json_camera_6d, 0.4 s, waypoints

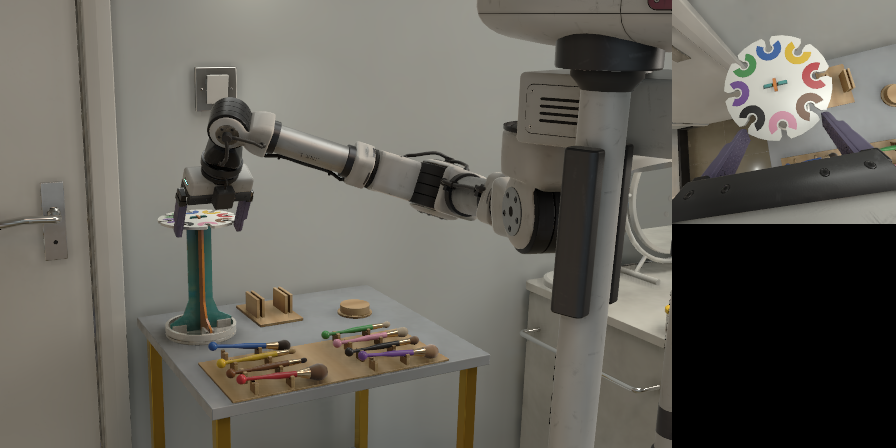R -224 4 1526, -24 74 63, 89 -9 45, 100. Camera 1377, 1 -97 -23
{"arm": {"position": [-0.224, 0.004, 1.526], "rotation": [-0.389, -0.666, 0.637, 0.889, -0.091, 0.448], "gripper": 0.100}}

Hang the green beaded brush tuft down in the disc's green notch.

{"arm": {"position": [-0.200, -0.023, 1.498], "rotation": [-0.572, -0.581, 0.579, 0.792, -0.206, 0.575], "gripper": 0.060}}
